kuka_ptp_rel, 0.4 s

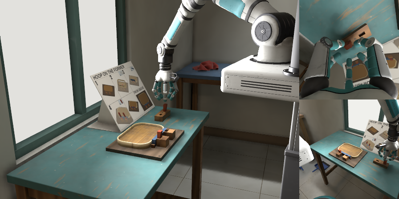R joints 22 58 82 1 40 -34, 626 -231 107, 0 1 -100, 98 19 0, 50, tips 0 -33 147, 32 -10 147, 19 27 146, -19 27 147, -31 -10 146. Torso joints 822. Camera -183 1170 582, 52 -80 -29, -84 -54 -1

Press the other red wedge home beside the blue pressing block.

PTP_REL {A1 0.38, A2 1.82, A3 -1.58, A4 0.02, A5 -0.26, A6 -0.39}
